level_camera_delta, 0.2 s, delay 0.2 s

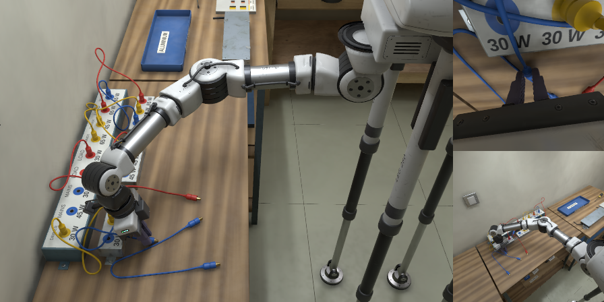R -203 958 710, 30 95 3, -10 0 99, 14. Base. Camera 1804, -1 69 73, 100 1 0

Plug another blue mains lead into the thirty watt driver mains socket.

R514448484497498505486
